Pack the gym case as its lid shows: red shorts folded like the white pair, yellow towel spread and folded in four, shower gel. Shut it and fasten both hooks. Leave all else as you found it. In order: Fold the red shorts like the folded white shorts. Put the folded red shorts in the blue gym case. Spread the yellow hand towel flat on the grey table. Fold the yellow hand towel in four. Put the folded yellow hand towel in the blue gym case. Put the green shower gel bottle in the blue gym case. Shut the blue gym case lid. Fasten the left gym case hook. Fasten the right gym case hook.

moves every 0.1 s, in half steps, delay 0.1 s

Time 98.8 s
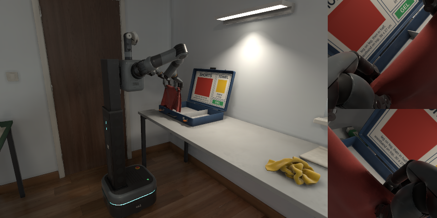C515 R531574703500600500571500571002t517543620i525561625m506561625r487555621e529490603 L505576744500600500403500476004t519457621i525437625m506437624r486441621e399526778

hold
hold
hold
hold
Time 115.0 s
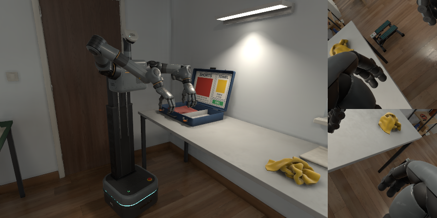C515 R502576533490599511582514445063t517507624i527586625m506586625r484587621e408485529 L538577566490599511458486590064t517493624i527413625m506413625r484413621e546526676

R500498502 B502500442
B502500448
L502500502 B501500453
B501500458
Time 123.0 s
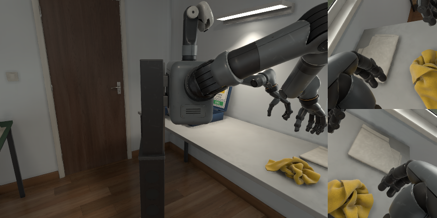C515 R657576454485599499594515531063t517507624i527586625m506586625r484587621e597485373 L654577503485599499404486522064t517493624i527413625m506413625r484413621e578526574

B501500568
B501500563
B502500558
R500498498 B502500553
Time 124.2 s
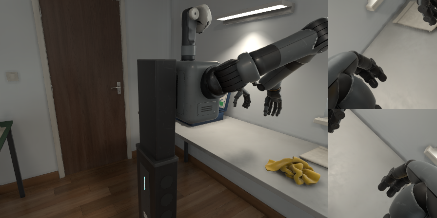C515 R649576512487599493573514567063t517507624i527586625m506586625r484587621e628485416 L626577555487599493403486481064t517493624i527413625m506413625r484413621e525526590

hold
hold
R513506485502488498500t500502500i500499500m500498500r500498500 L498510470502498498500t500497500i500502500m500502500r500502500
R528514474504474496500t500508500i499494500m500492500r501492500 L499524442502496496500t500492500i499508500m500508500r501508500
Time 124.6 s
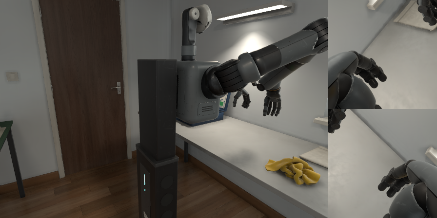C515 R650576511488599493570514570063t517507624i527586625m506586625r484587621e628485416 L625578553487599493403486480063t517493624i527413625m506413625r484413621e525527589

R535516467506470497500t500512500i499490500m500488500r501488500 L498530432502494496500t500488500i499512500m500512500r501512500
R535516465506470495500t500512500i499490500m500489500r501488500 L500528430502494496500t500493500i499508500m500508500r501508500
R533516467506470495500t500503500i500495500m500494500r500495500 L498528430502496496500t500492500m500502500r500505500
R533516469504470496500t500502500i500495500m500497500r500497500 L498528432502496496500t500501500i500502500m500502500
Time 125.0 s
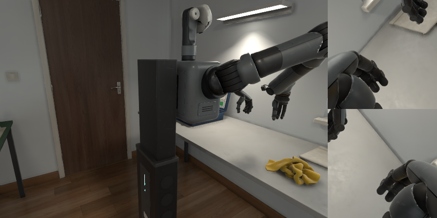C515 R657579505492600495555509583041t517518624i526577625m506575625r485575621e628488410 L626584540490599495403489477044t517484624i526423625m506423625r485423621e529532588

R533514471504470496500t500499500i500498500 L497528434502494494500t500497500i500504500m500504500r500503500
R535516471504468494500t501507499i500494499m500497499e502518478 L497530434502494494500t500496500m500502500
R535518467504468494500t500501500i500499500m500500499 L498528432502496496500t501482497i499510499m500505499
R535516467504470496500t500502500 L500528432502496496500t500499500i500501500m500501500
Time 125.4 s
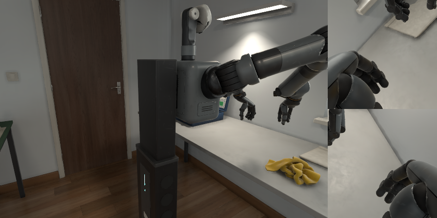C515 R665584498497600497532504595034t517521623i526572625m506572624r485574621e628492403 L625591523494600496404494472034t517477623i526428625m506426624r485426621e539541582

R535514467504470496500i500501500m500501500 L504530432502494496500t500502500i500499500e545526468
R533516469504470494500 L509530435502494498500
R524524474502468496500 L515530435502494498500
R518534477502468498500 L519530437502494498500
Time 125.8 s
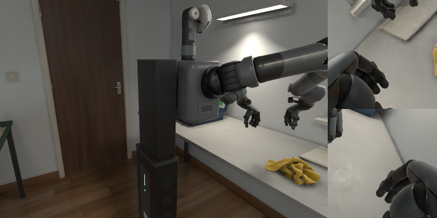C515 R672588491500600500510500600036t517520624i526573625m506573624r485574621e630500399 L627597508496600498405496468035t517479623i526428625m506427625r485426621e549547574

R514538481500468500500 L521530438500494498500
R511538483500468500500 L521530436500492498500
R511538485500468500500 L519530435502492496500e543520443
R511540483500468500500 L519530437502494496500e541514443
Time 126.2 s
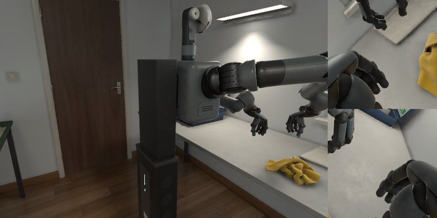C515 R675596487500600500485500599036t517520624i526573625m506573624r485574621e632510400 L632604494498600499407498463035t517479623i526427625m506427625r485426621e559553562

R512540481500468500500 L519530437500494498500
R509540483500470500500 L519530437500492498500
R509544487500474500500 L519530437502492498500
R507550489500478500500e508534527 L521534440500494498500
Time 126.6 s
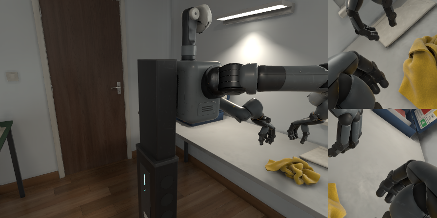C515 R677605484500600500464500593036t517520624i526573625m506573624r485574621e634520405 L636611481499600500409499458035t517479623i526427625m506427625r485426621e566557548

R505562492500488498500e506532527 L520546451
R502568498500496498500 L517554467500500498500
R498546500 L509536485
hold
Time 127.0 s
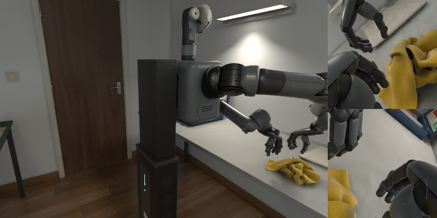C515 R678618483500600500458500591036t517520624i526573625m506573624r485574621e635527409 L640620473500600500410500457035t517479623i526427625m506427625r485426621e568560538

R500498500
hold
hold
R500500500
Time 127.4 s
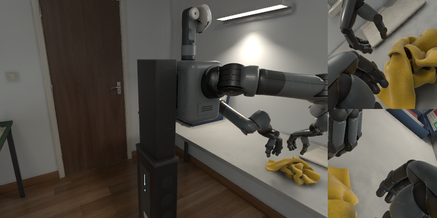C515 R678618483500600500458500591036t517520624i526573625m506573624r485574621e635527409 L640620473500600500410500457035t517479623i526427625m506427625r485426621e568560538

R502502502 L502502502
hold
hold
hold
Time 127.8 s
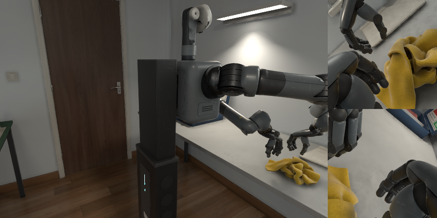C515 R678618483500600500458500591036t517520624i526573625m506573624r485574621e635527410 L640620473500600500410500457035t517479623i526427625m506427625r485426621e568560538

L504522502500496500500
L508544505500494500500e499510486
L506552502e499510486
L504548500
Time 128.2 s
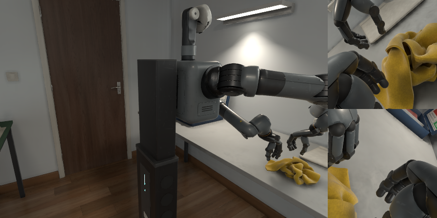C515 R678618483500600500458500591036t517520624i526573625m506573624r485574621e635527409 L641627474500600500411500454035t517479623i526427625m506427625r485426621e568561537

L500544502
L498536500
L498528500
L500520500
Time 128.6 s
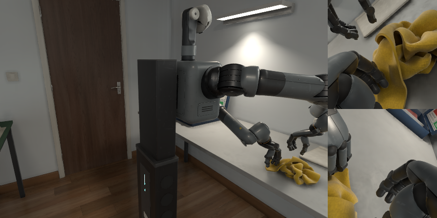C515 R678618483500600500458500591036t517520624i526573625m506573624r485574621e635527409 L641636474500600500411500454035t517479623i526427625m506427625r485426621e566564533

L500510500
hold
hold
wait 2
L500502500
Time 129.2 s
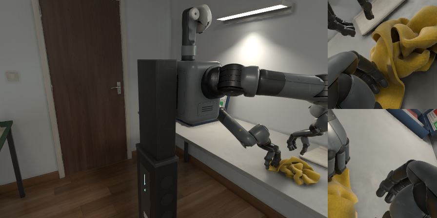C515 R678618483500600500458500591036t517520624i526573625m506573624r485574621e635527409 L641637474500600500411500454035t517479623i526427625m506427625r485426621e566565533

L500504500
L500506500
L500506500
L498506500
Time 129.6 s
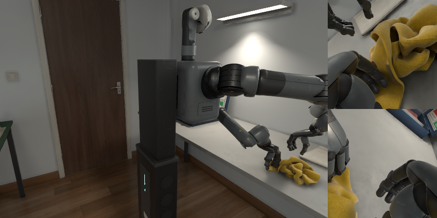C515 R678618483500600500458500591036t517520624i526573625m506573624r485574621e635527409 L641638474500600500411500454035t517479623i526427625m506427625r485426621e566565533

L498506500
hold
L500506500
Lt500497500i500501500m500501500r500505500
Lt501487498i499507499m500503499r501506500
Lt502478495i499512498m500506499
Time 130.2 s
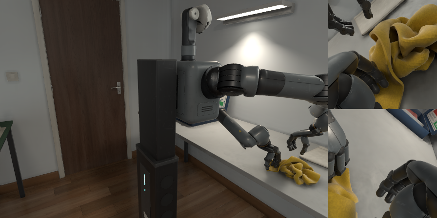C515 R678618483500600500458500591036t517520624i526573625m506573624r485574621e635527409 L641639474501600500411501454035t517479623i526428624m506427624r485427621e566565532

Lt502477493i499513497m500507498r500503500
L498506500t502480493i499512497m500508498r500504500
L498506500t500492498i499507499r500505500
Lt499503502i500501500m500503500
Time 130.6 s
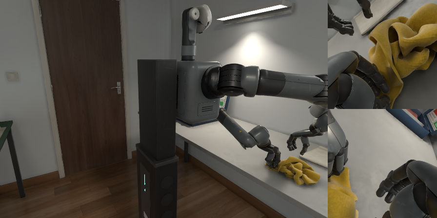C515 R678618483500600500458500591036t517520624i526573625m506573624r485574621e635527409 L641639474500600500411501454000t519454617i525441622m506435622r486434621e566565532

Lt499508504i500498501m500501501r500504500
L498506500t499509504i500497501m500501502r500504500
Lt499509504i500497502m500500502
Lt499509503i500497502
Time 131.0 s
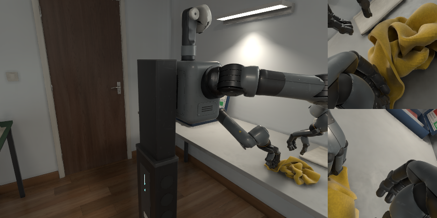C515 R678618483500600500458500591036t517520624i526573625m506573624r485574621e635527409 L641639474501600500411501455002t518458620i525441622m506437623r486439621e566565532

Lr500502500
Lt499507502i500497501r500501500
L500506500t499508502i500496501m500498501r500497500
Lt499510502i501494501m500497501r499494500
